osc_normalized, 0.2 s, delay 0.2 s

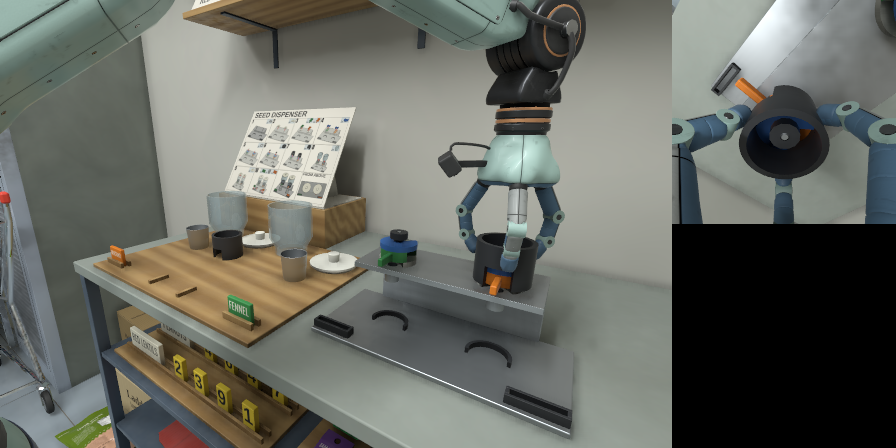R 487 -382 159, -1 -1 -100, 97 23 -1, 65, tips 0 -40 144, 35 20 144, -36 20 144. Base. Camera 15 -434 311, 80 54 -26, 56 -83 0

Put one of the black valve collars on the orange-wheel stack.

[0.000, 0.000, -0.006, 0.000, 0.000, 0.000, 0.29, 0.000, -0.023, 0.006, 0.037, 0.021, 0.014, -0.033, 0.022, 0.013, 0.000, 0.000, 0.000]
